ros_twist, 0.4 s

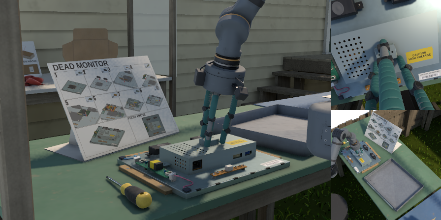R 513 53 78, 23 1 -97, 49 -87 11, 46. Base. Camera -252 756 362, 79 -57 -20, -59 -81 0

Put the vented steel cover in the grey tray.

twist: {linear: {x: -0.002, y: 0.000, z: 0.105}, angular: {x: 0.00, y: 0.00, z: 0.00}}
gripper: {position: 0.034}
cmd_vel: {linear: {x: 0.000, y: 0.000}, angular: {z: 0.000}}
